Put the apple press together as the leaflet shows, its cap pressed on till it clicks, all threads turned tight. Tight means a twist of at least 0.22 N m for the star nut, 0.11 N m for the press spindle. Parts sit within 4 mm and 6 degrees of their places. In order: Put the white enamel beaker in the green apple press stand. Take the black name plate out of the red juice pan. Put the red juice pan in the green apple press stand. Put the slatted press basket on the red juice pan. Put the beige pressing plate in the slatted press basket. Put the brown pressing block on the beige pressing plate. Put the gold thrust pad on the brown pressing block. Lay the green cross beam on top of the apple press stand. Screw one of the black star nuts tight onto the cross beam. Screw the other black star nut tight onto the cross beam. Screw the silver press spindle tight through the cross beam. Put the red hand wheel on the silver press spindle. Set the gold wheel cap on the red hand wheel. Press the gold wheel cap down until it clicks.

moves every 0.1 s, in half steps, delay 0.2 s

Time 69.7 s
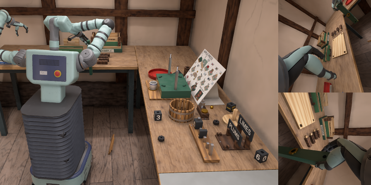C527 R399666772559580502496500600034t513512605i517558605m504558605e446614735 L268647771497596528419514443063t513498605i511423605m502423605e229669715

R504562495499502502500 L506566492499524512500
R504562495 L516576489494516511500
R504560495 L525582486490506507500e510558490
R504562495 L532584484485498506500e513556492
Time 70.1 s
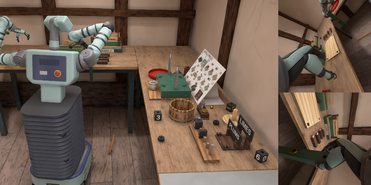C527 R400681772559581501497500600034t513512605i517558605m503558605e445621740 L269662770494596528410507457063t513498605i511423605m502423605e231682716

R505562496500502500500 L536582485482492504500e514550491
R504562498 L538582486480488503500e514546488
R502562497 L539580484482486501500e516546489
R504562495 L539580484482486501500e518548489
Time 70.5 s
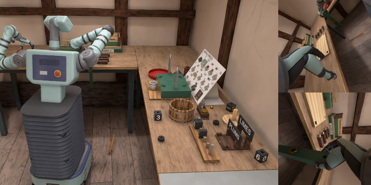C527 R400696772559581501498500600034t513512605i517558605m503558605e443629746 L276682767489598515412498453063t513498605i511423605m502423605e234693713

R505560496502502501500 L538580486482486501500e520546490
R505562496 L539582484482486501500e521546488
R505562496 L539582484482488501500e526548489
R508560496 L538580486481488498500e531550488
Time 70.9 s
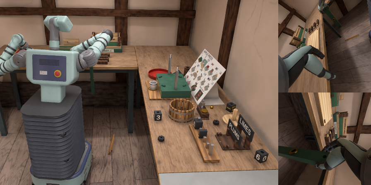C527 R401712771559581501499500600034t513512605i517558605m503558605e441639751 L285701764487599500418489444063t513498605i511423605m502423605e238703709

R511560496500502500500 L536580485481486498500e534550485
R515560494 L538582483483486500500e536552485
R519560494 L538582486483486500500e542552484
R521560496 L538582486481486498500e546552482
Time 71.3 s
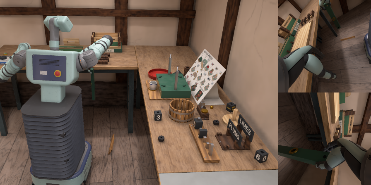C527 R403725771559581500500500600034t513512605i517558605m503558605e440648753 L292718761488598486423482439063t513498605i511423605m502423605e243711707

R521558496500500503500 L536580485482486497500e550550480
R520558493 L536582485482486497500e553550475
R520558493 L536582485482486497500e556546475
R521558496 L535582486484486498500e560544473
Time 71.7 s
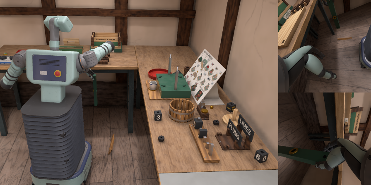C527 R408740771558581500501500600034t513512605i517558605m503558605e443660753 L300737758492595470430474434063t513498605i511423605m502423605e252723702

R522558494 L531584488487486498500e564542470
R522558494502500501500 L526586492490486497500e564536468
R522556494 L518588496491486498500e561530468
R522556494 L508588503499484502500
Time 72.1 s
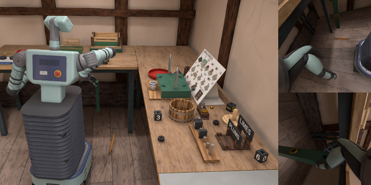C527 R413756770558581500501499600034t513512605i517558605m503558605e446674751 L308759755499590457437466430063t513498605i511423605m502423605e269734693

R519558494 L497588508504484505500
R519558494 L486588515510486507500
R521558496502502501500 L478586519513486510500
R521558496 L474584521514486511500
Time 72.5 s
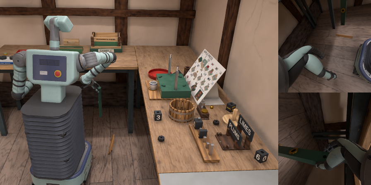C527 R418769769558581500501499600034t513512605i517558605m503558605e447681749 L309777756502590456445464424063t513498605i511423605m502423605e277738688

R521556496e494536488 L473582523514486511500
R519556494e490534490 L472582524514486511500
R519556494500500503500e491536488 L472582524516488512500
R521558496e491536486 L472582524516488512500
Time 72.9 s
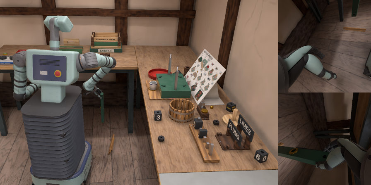C527 R423783768558582500502498600034t513512605i517558605m503558605e447690746 L304797761499593464456468416063t513498605i511423605m502423605e281739686

R521554496e488536486 L473576523514486511500
R515542496e488530489 L477562518512488511500
R510528497e492522491 L484544515508492509500
R505510496e494510495 L490520510
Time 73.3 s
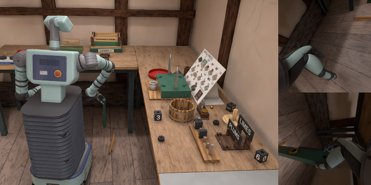C527 R428798768557582500502498600034t513512605i517558605m503558605e444700742 L298818766493596473468472409063t513498605i511423605m502423605e284739691

L495502504504498501500
hold
hold
hold
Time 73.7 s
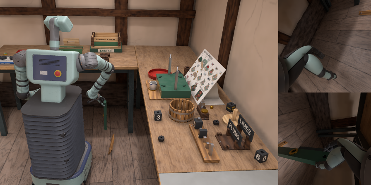C527 R428801767557582500502498600034t513512605i517558605m503558605e444701741 L296821767492597476470474408063t513498605i511423605m502423605e284739692

hold
R497494500
R495494504
L497498500
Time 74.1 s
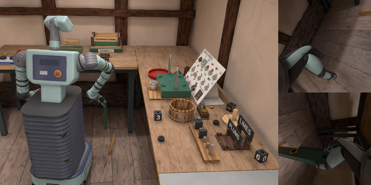C527 R428801767557582500502498600034t513512605i517558605m503558605e444701741 L296821768492597476470474408063t513498605i511423605m502423605e284739692

R497492500
L500496500
hold
R500494497 L501498498
